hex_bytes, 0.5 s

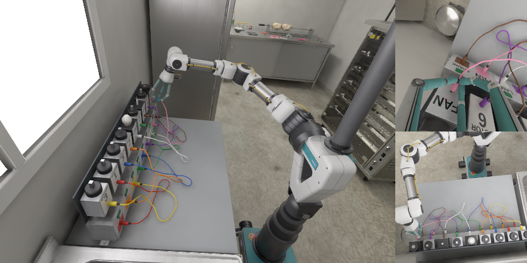R -186 610 1064, -35 94 1, -7 -1 -100, 3, tips 0 -15 199, 3 0 199, -5 4 201. Base. Camera 781, 6 61 79, 100 -9 0

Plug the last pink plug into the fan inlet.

72F84484A8007F980BF0C8008297EF7C87E17DA8347DA7E2800800800
